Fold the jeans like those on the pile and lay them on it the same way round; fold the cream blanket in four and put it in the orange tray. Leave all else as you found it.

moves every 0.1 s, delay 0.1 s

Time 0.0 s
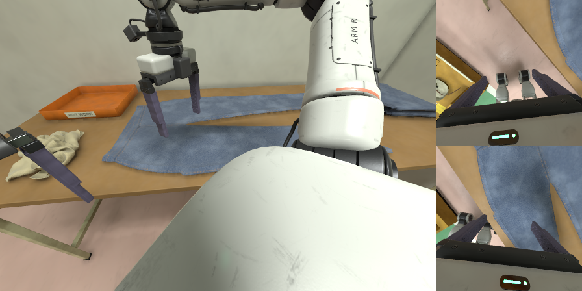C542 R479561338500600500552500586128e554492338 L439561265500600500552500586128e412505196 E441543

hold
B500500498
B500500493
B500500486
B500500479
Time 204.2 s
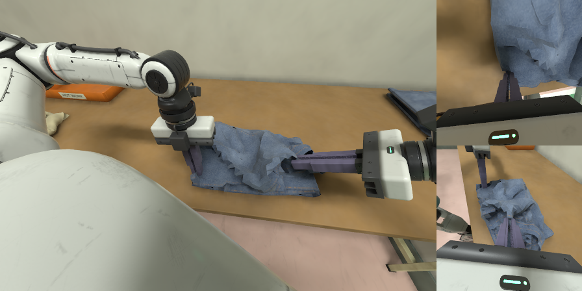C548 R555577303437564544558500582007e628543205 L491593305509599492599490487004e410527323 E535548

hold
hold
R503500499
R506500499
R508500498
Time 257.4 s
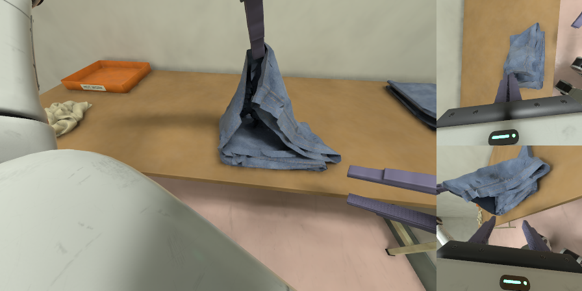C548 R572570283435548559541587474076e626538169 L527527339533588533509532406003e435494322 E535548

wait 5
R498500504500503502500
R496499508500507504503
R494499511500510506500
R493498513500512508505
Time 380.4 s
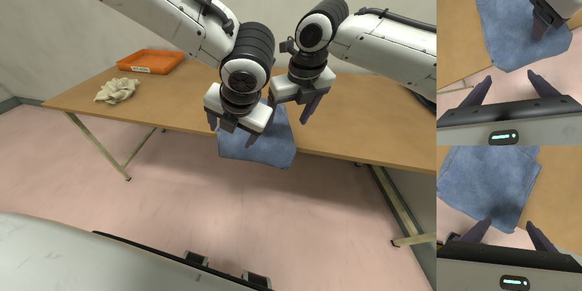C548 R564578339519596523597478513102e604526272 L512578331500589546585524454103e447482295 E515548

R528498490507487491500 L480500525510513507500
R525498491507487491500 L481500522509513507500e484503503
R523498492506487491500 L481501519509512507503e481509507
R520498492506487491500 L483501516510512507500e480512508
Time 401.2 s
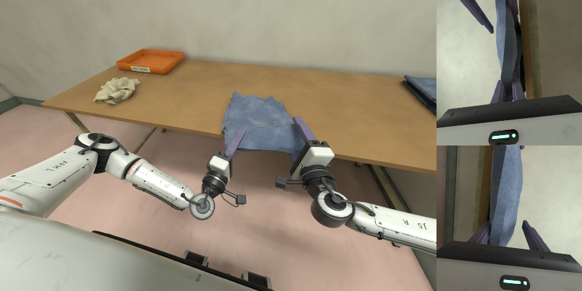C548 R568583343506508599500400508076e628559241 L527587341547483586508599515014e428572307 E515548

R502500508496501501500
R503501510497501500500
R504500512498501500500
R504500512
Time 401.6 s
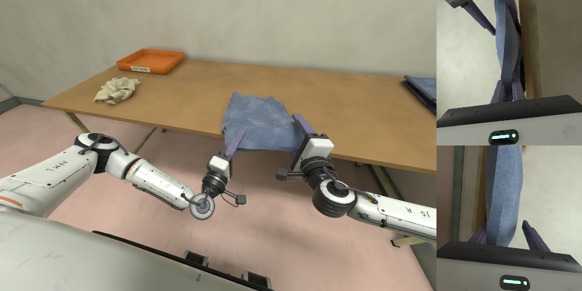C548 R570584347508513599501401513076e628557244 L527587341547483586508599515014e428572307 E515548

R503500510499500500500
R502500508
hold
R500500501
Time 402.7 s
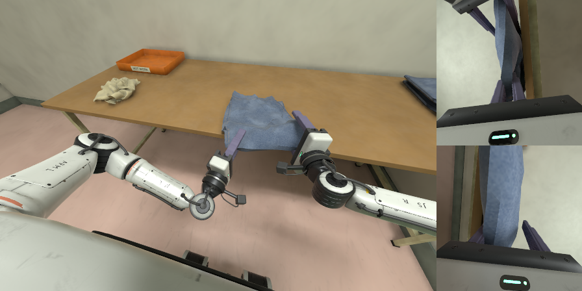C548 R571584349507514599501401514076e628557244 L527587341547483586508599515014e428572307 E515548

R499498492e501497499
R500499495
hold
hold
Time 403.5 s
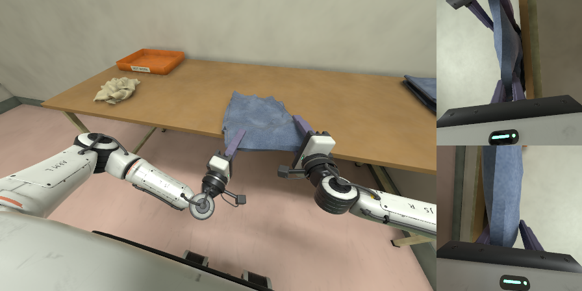C548 R570583347508514599501401514042e629556243 L527586341547483586508599515014e428572307 E515548

R500501500500500500490
R500501500500500500490
R500501500500500500495
hold
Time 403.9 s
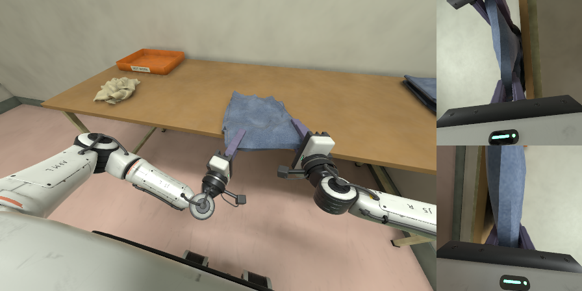C548 R570584347508514599501401514033e628557243 L527586341547483586509599515014e428572307 E515548

hold
hold
R500499500500500500490
R500499500500500500490
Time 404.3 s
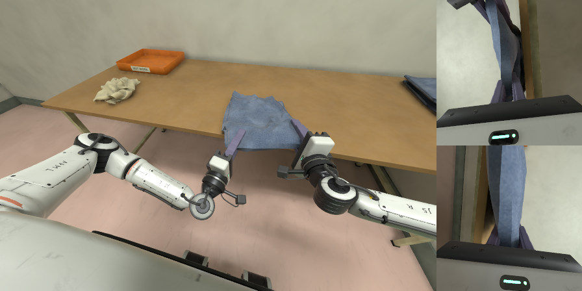C548 R570584347508514599501401514023e628557243 L527586341547483586509599515014e428572307 E515548

R500500500500500500490
hold
hold
R500500500500500500490
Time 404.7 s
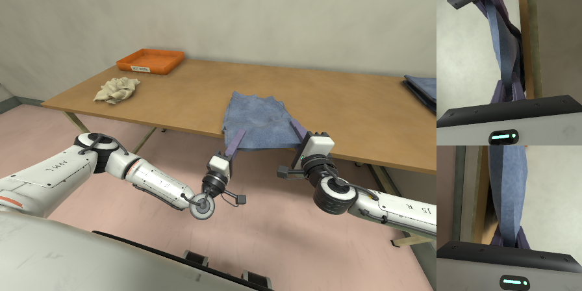C548 R570584347508514599501401514019e628557243 L527586341547483586509599515014e428572307 E515548

R500500500500500500490
R500500500500500500491
R500500500500500500491
R500500500500500500491
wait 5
L500500500501500500527
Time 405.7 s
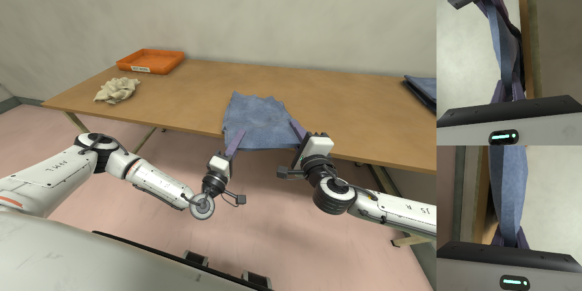C548 R570584347508514599501401514018e628557243 L527586341547483586509599515014e428572307 E515548

hold
hold
hold
hold
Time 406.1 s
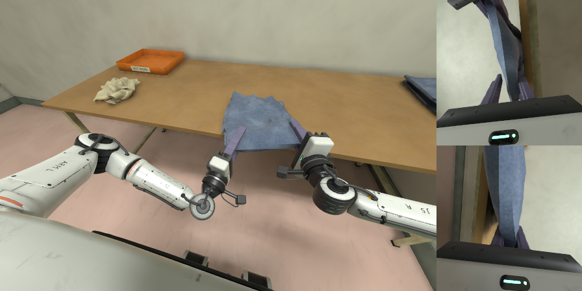C548 R570584347508514599501401514018e628557243 L527586341547482586509598515041e428572306 E515548

hold
L500499500500500500519
L500497500
L500496500500500500512
L500495500
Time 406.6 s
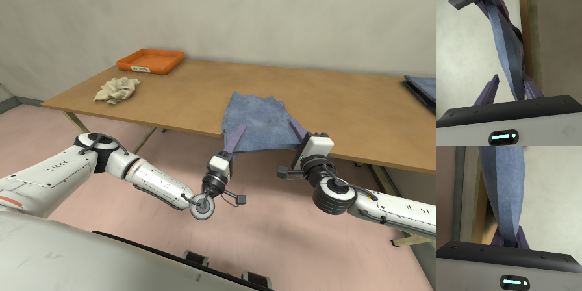C548 R570584347508514599501401514018e628557243 L527586341547482586509598515072e428572307 E515548

L500495501499499501500
L500496501497499502500
L501497501494500503500
L501497502492500504500
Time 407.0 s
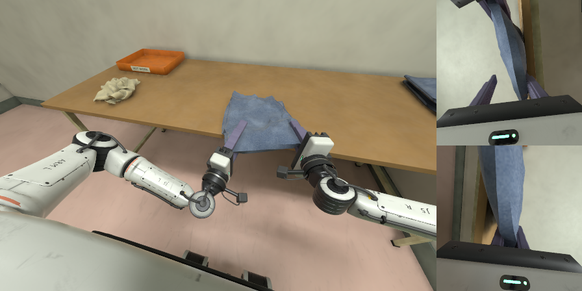C548 R570584347508514599501401514018e628557243 L527584341547488587506599510072e427570307 E515548

L502497503491499504500
L503498504491499505500
L504499505492500505500
L504500505492499504500
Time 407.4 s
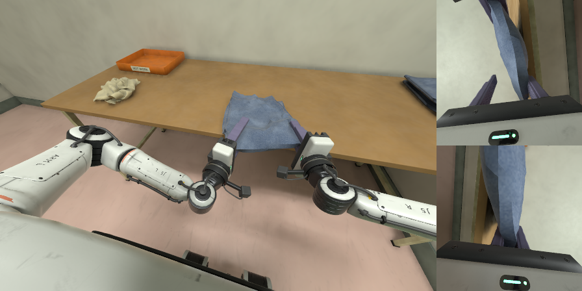C548 R570584347508514599501401514018e628557243 L528583343547503588498600497072e427566309 E515548

L504501505494499503500
L506500506496499502500e508494504
L507500509e508494504
L507500511498499500500
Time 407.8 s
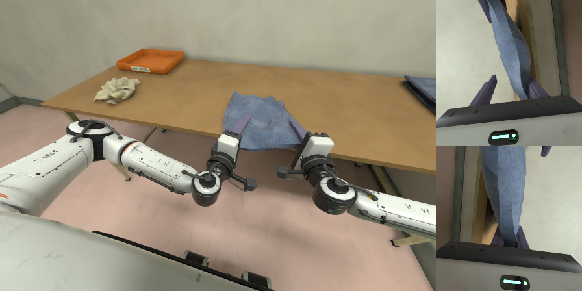C548 R570584347508514599501401514018e628557243 L530583346545511589495599490072e430564311 E515548

L507501512498498501500
L508500511
L508500510499499500500
L506500508499499500500
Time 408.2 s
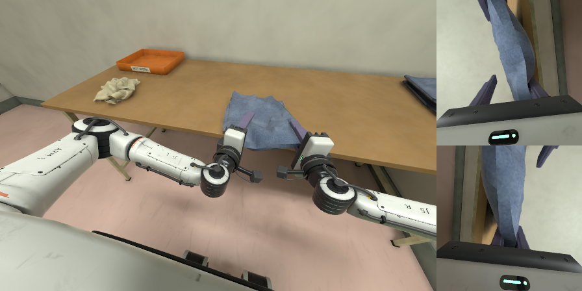C548 R570584347508514599501401514018e628557243 L533584350543513589494599488072e433564311 E515548

L504500505
hold
hold
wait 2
L497500499
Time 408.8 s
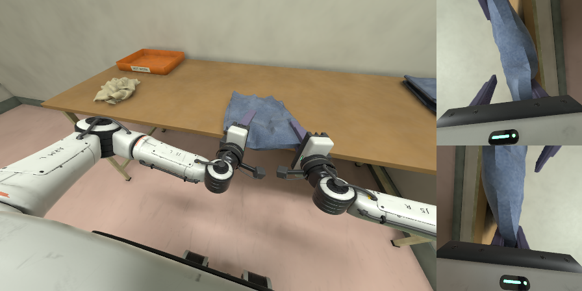C548 R570584347508514599501401514018e628557243 L534584352543514589494599487072e434563312 E515548

L494500498500500500495
L493500498
L494500498
L496500499
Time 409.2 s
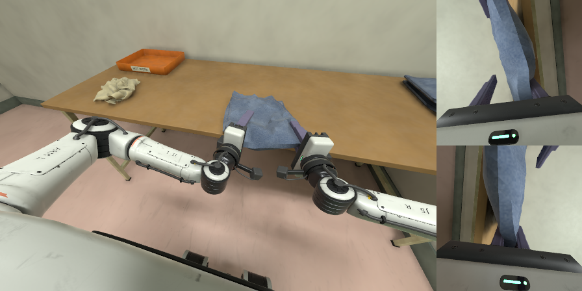C548 R570584347508514599501401514018e628557243 L532584351543514589494599487071e432563311 E515548

hold
hold
L500500500500500500486
hold
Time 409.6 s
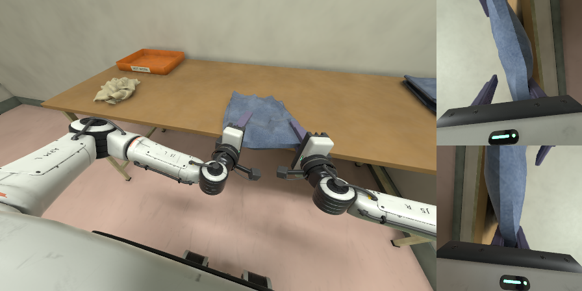C548 R570584347508514599501401514018e628557243 L531584351543514589494599487053e431563311 E515548

L500500500500500500487
hold
L500500500500500500486
hold
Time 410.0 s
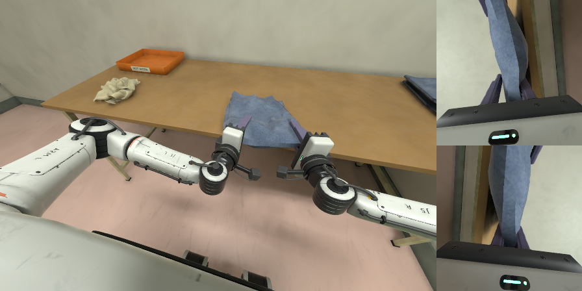C548 R570584347508514599501401514018e628557243 L531584351543514589494599487027e431564311 E515548

L500499500500500500490
L500499500500500500490
L500499500500500500493
hold
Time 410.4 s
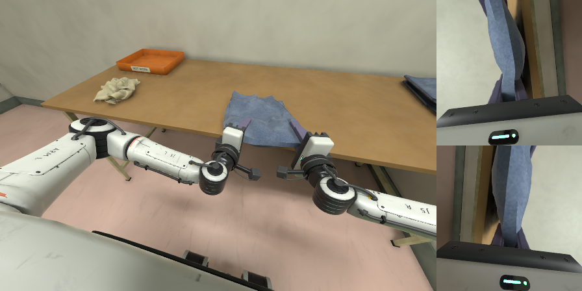C548 R570584347508514599501401514018e628557243 L531584351543514589494599487020e431563311 E515548

hold
hold
L500500500500500500491
L500500500500500500491
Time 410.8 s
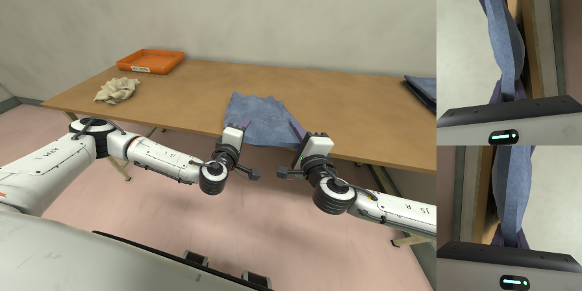C548 R570584347508514599501401514018e628557243 L531584351543514589494599487016e431563311 E515548

L500500500500500500492
L500500500500500500492
L500500500500500500492
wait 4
R500498500 L500498501
R500494500e500493500 L500494501e501492501
R500487499e500486500 L500487500e501485501
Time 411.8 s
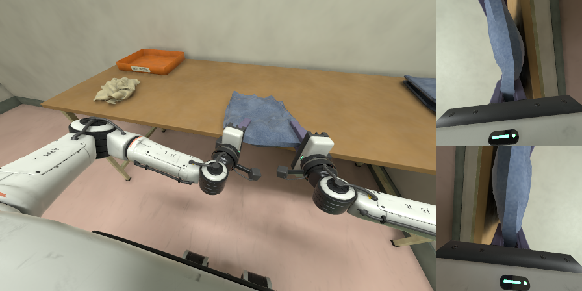C548 R570584347508514599501401514018e628557243 L531584351543514589494599487015e431563311 E515548

R500481499e500481500 L500481499e500480500
R500477499e501478499 L500477500e500478500
R500472500e501476499 L500472500e500476501
R500474500e501477500 L499474500e500477501
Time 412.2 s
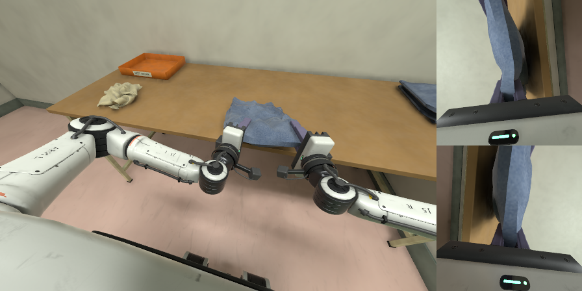C548 R570583347508514599501401514018e628556243 L532583351543514589494599487015e431562311 E515548

R500478499e501479500 L499478500e500480500
R500481499e500481499 L500481500501500500500e500482500
R500480500e500481499 L500480500e501481500
R500481500e500481500 L500481499e501481500
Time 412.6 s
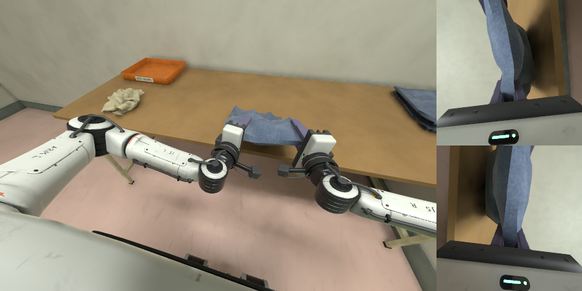C548 R570582347508514599501401514018e629556243 L531582351543514589494599487016e431562311 E515548

R500480499e500481500 L500480499e501481500
R500481499e500481500 L500480500e500481500
R500481500e500481500 L500480500e500481500
R500480500e500481500 L500480500e500481500
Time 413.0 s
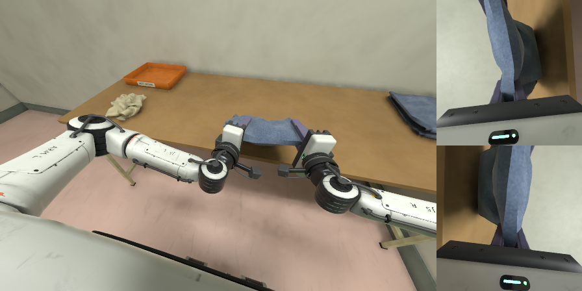C548 R570582347508514599501401514018e628556243 L531582351543514589494599487016e431562312 E515548

R500480499e500481500 L500481500e500481500
R500480499e500481500 L500480500e500481500
R500481500e500482500 L500481500e500481500
R499483500e500482500 L499482499e500482500
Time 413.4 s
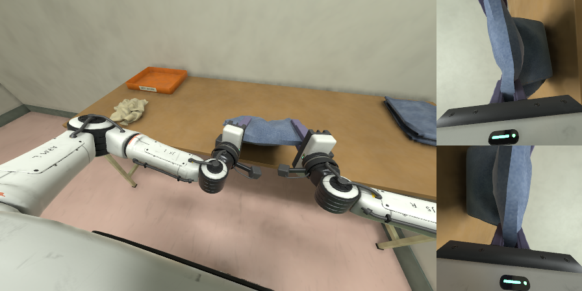C548 R571582347508514599501401514018e629557243 L531582351543514589494599487016e431563312 E515548

R499487499e499484500 L499486499e500484499
R500492499e499490499 L500492500e501490499
hold
hold
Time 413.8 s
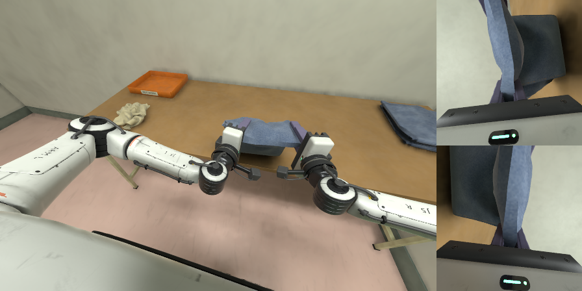C548 R571585347508514599501401514018e628557244 L531584351543514589494599487016e431563311 E515548

hold
hold
hold
hold
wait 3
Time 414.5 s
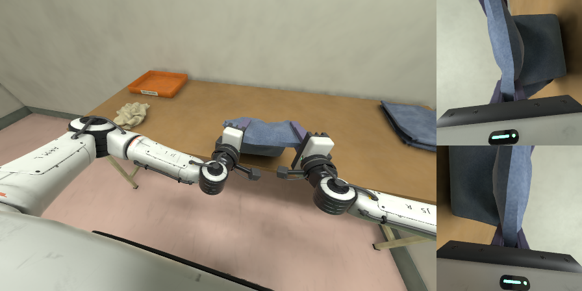C548 R570584347508514599501401514018e628557243 L531584351543514589494599487016e431563311 E515548

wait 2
R497494499499500500500 L497495500499500500500
R495489498498501501500 L495490499498501501500
R492484498496501501500 L493485499496502501500
R490482497495501501500 L491482500495502501500
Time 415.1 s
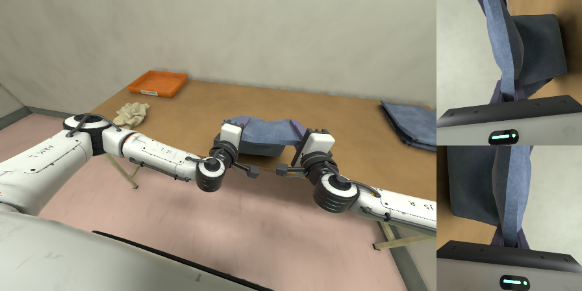C548 R568581346509518598502402518018e628555245 L529581351544518588493598483016e428560312 E515548

R490480497495502501500 L490480499495501501500
R490480497495502501500 L490480499495501501500
R490481496494502501500 L490480500495502501500
R489480496494502501500 L491480499495502500500
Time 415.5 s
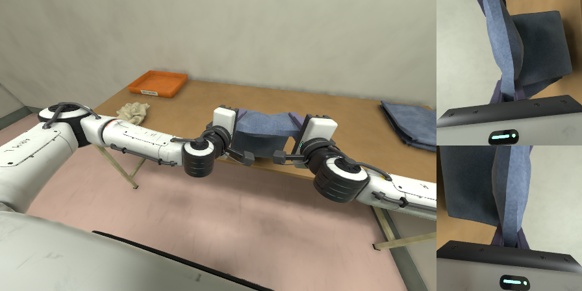C548 R564573345511526596504404526018e625550251 L525573350546526585491596475016e422553312 E515548

R490480497495502500500 L490480499495502500500
R490480497495502501500e493482515 L490481499495502501500e485479497
R490480496494502501500 L490480499495502501500
R490480496494502501500 L491480499495502501500
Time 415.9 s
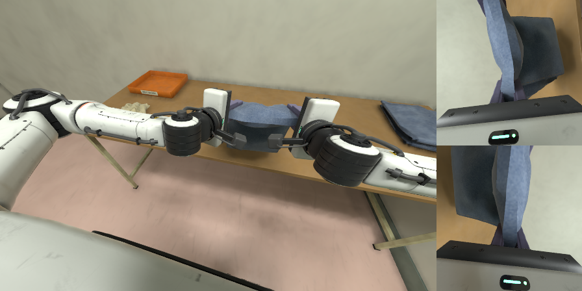C548 R560564343514534593506406534018e622542257 L521564350548533581489594468015e415544310 E515548

R490482496495501501500 L491482499495502501500
R491484497496501501500 L492484499495501501500
R494487498497501501500 L494487499496501501500
R496491498497501500500 L496491500
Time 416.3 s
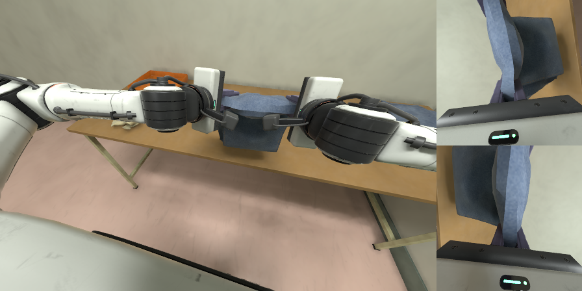C548 R556557342516541590508409540018e618537262 L518558350549540577487591461015e411538309 E515548

R497495499 L498495500
L499497500500500500500
R500499499
hold
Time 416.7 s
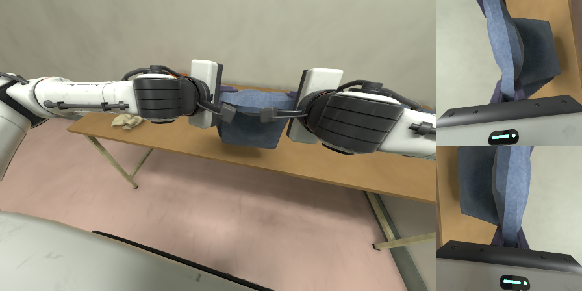C548 R555556342516542589507409541018e617536263 L517557350549540577487591461015e410538308 E515548

hold
hold
hold
hold
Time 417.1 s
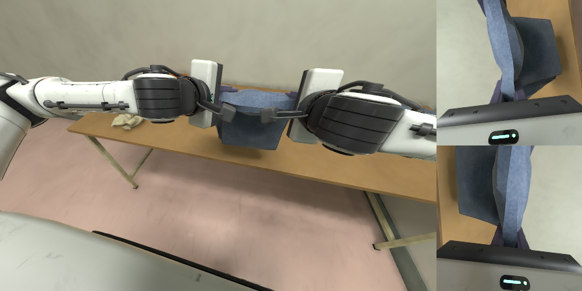C548 R556556342516542589508409541018e617536263 L517557350549540577487591461015e410538308 E515548

hold
hold
hold
L500499499
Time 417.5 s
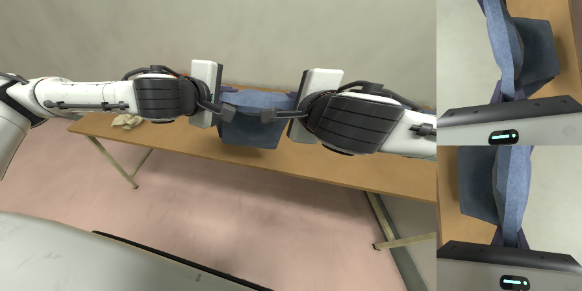C548 R556556342516542589508409541018e617536263 L517557350549540577487591461015e410538308 E515548

hold
hold
hold
hold
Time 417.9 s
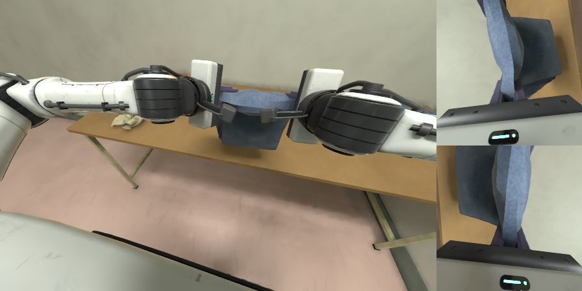C548 R556556342516542589508409541018e617536263 L517557350549540577487591461015e410538308 E515548

hold
hold
hold
hold
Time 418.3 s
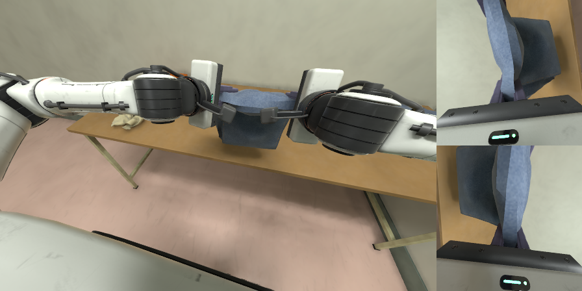C548 R556556342516542589508409541018e617536263 L517557350549540577487591461015e410538308 E515548

hold
hold
Re499519501
R499499500e495534503
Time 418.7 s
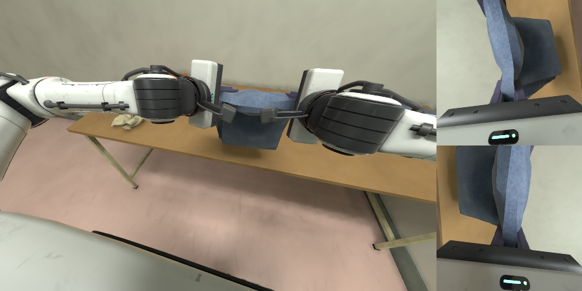C548 R556556342516542589507409541018e617536263 L517557350549540577487591461015e410538308 E515548

Re492537503
Re490537502
Re488538501
Re484537501
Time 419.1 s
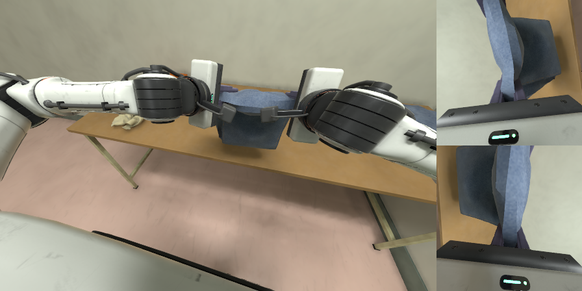C548 R555556342516542589508409542018e612556264 L517557350549540577487591461015e410538308 E515548

Re483536500
Re481535499
Re477534499
R500499499e482526498
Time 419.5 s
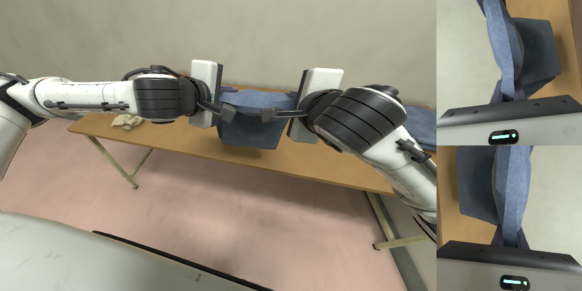C548 R555556342516542589508409542018e604571264 L517557350549540577487591461015e410538308 E515548

Re491512499
hold
hold
R500499500500500501500
